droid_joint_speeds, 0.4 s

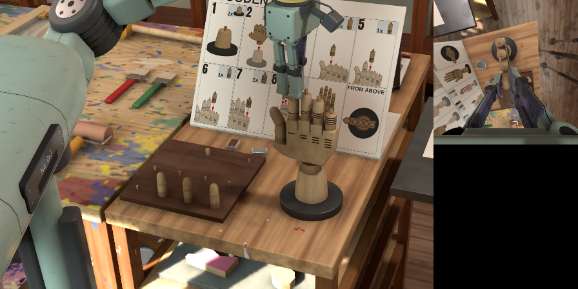R joints 12 119 77 76 63 108 27, 520 -437 239, 0 0 -100, -84 54 0, 14. Torso joints 617. Base. Camera -573 -428 799, 84 10 -53, 8 -100 -6

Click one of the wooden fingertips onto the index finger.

[0.00, 0.00, 0.00, 0.00, 0.00, 0.00, 0.00, 0.75, 0.000, 0.000, 0.000, 0.000]
